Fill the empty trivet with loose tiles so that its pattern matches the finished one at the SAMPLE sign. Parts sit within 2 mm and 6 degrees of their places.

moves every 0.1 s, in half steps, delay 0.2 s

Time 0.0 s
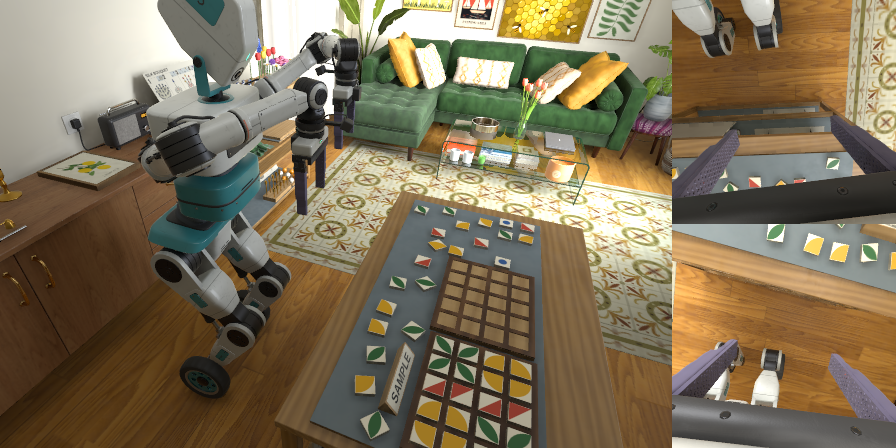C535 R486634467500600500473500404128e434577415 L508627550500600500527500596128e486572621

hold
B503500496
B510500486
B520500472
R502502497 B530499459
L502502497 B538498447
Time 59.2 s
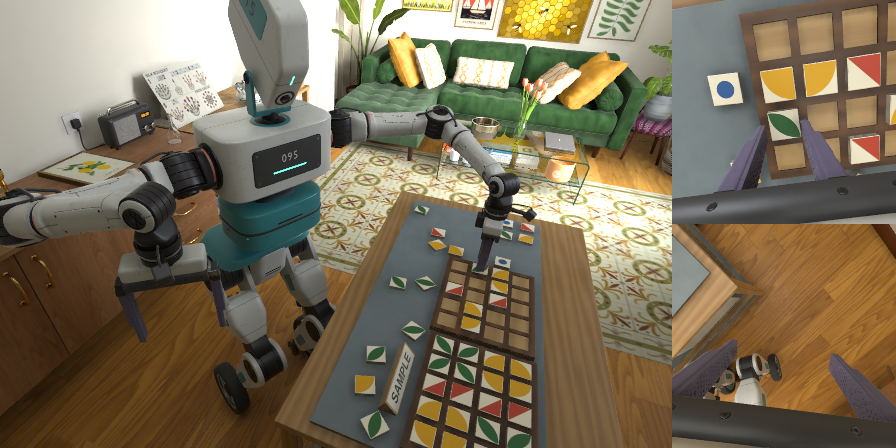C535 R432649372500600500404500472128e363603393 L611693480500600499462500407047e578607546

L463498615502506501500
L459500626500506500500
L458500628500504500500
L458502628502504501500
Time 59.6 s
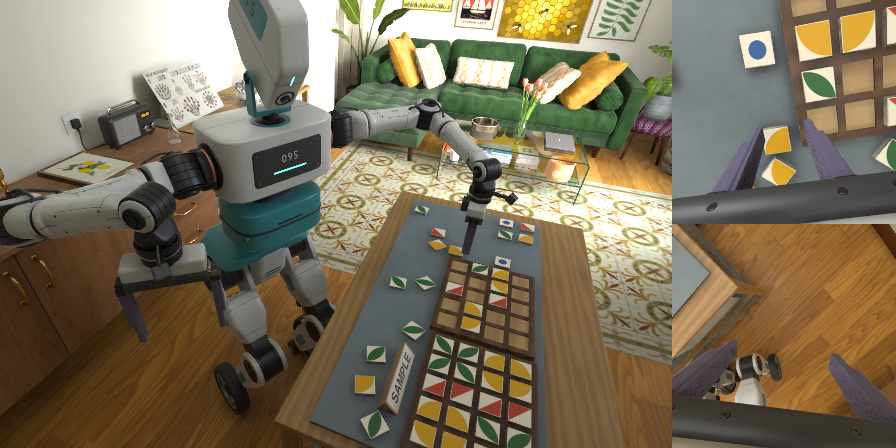C535 R432649373500600500404500472128e363602393 L604692504501600500459500409055e570610570

L458502628502506501500
L459504631501506503500e402528594
L459506631501506503500e398526580
L458510628502506501500e393522568
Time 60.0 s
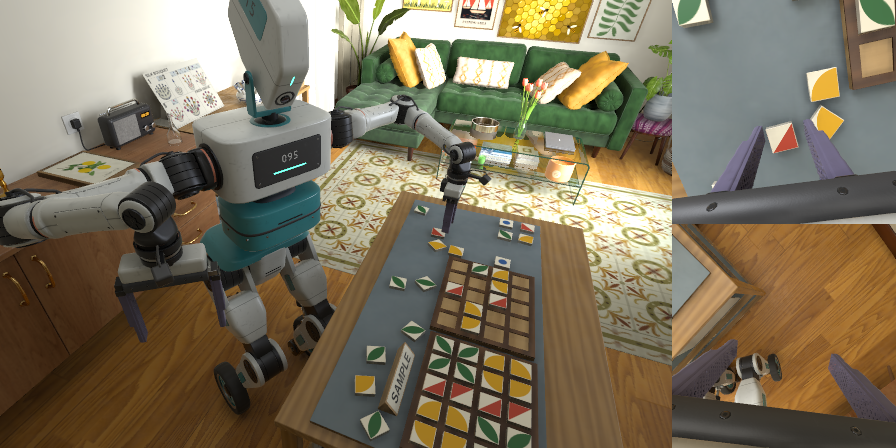C535 R432649373500600500404500472128e363602393 L594693535500600499455499411055e551616593

L460512624502504501500e393516557
L465512608502504501500e410508539
L472512587502504501500e425504527
L483508555e455500514
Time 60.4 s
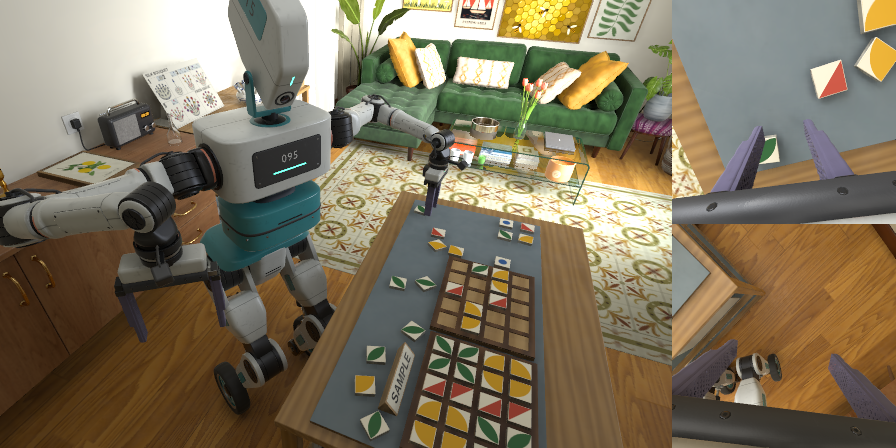C535 R432649373500600500404500472128e363602393 L586695558500600499452499412055e528619606

L492504527e481500505
L497502510
hold
hold
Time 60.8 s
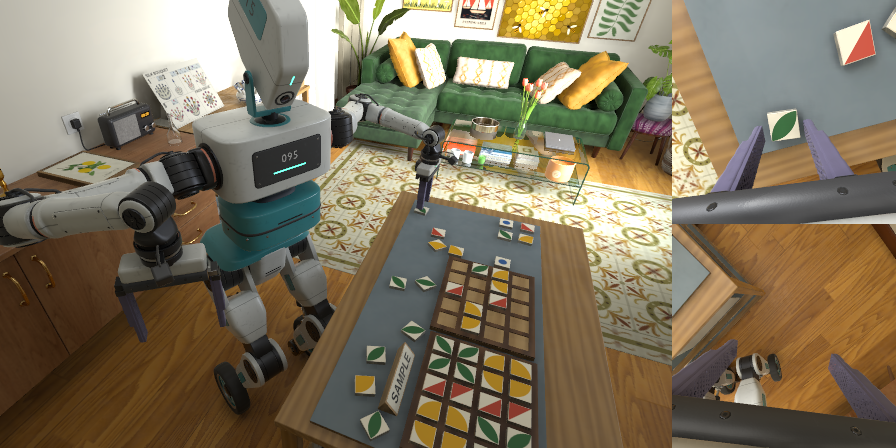C535 R432649373500600500404500472128e363603393 L583696566500600500451500413055e521620608

hold
hold
L501512498
L501524498
L500528500
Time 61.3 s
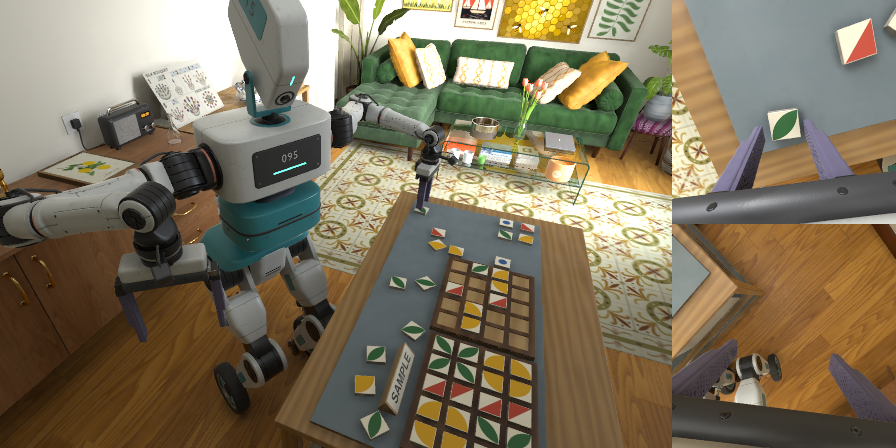C535 R432649373500600500404500472128e363602393 L583697566500600500451500413055e521620608

L500524500500500500486
L500516500
hold
L500502500
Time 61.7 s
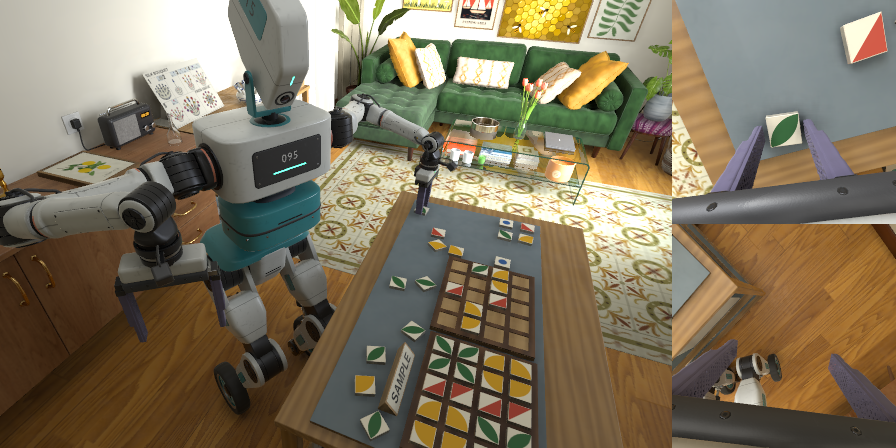C535 R432649373500600500404500472128e363602393 L584702566500600500451500413045e523620607

hold
L500502500500500500496
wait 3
L500492500
L500480500e492504502
L499464497e495500502
L501454494e500498500
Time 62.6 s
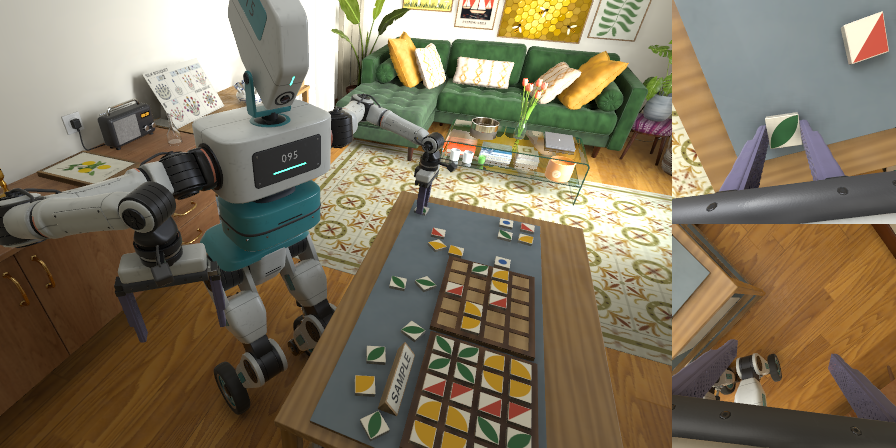C535 R432649373500600500404500472128e363602393 L584701566500600500451500413044e522620607

L506458473
L510468446500498500500
L515482417500496500500
L519492396500496500500e587496464
